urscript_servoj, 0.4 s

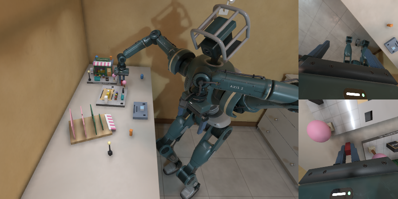R joints 23 104 -57 90 105 -58 -68, 281 -613 812, -1 0 -100, 82 -58 -1, 15. L joints -26 135 51 113 132 -87 52, 360 211 1110, 0 0 -100, 0 -100 0, 110. Torso joints 344. Base. Camera 822 569 1624, -46 -65 -60, -85 53 7
servoj([0.3970, 1.8103, -0.9862, 1.5708, 1.8314, -1.0148, -1.1924]) # right
rq_move(220) # right
servoj([-0.4561, 2.3516, 0.8933, 1.9799, 2.3023, -1.5214, 0.9066]) # left
rq_move(0) # left
set_torso([0.344])
set_base([0.000, 0.000, 0.0000])

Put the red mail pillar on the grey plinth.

servoj([0.4193, 1.7928, -0.8595, 1.5576, 1.7980, -1.1587, -1.1674]) # right
rq_move(236) # right
servoj([-0.4573, 2.3535, 0.8935, 1.9783, 2.3027, -1.5211, 0.9064]) # left
